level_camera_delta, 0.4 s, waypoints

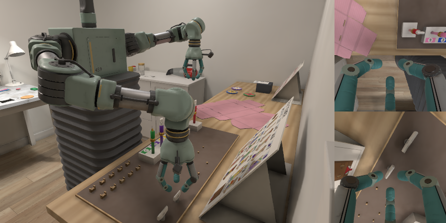R 26 406 490, 0 100 0, -85 1 53, 32, tips 0 -24 147, 21 12 146, -21 12 147. L 135 216 1091, 0 100 0, -5 0 -100, 35, tips 0 26 147, 22 -13 146, -22 -13 146. Base. Camera 1274, 0 35 94, 100 0 0

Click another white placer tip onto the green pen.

R500532498500500500485t500508500i494497500m508496500 L500500500500500500499t500499499i500500500m500501500 B500500500
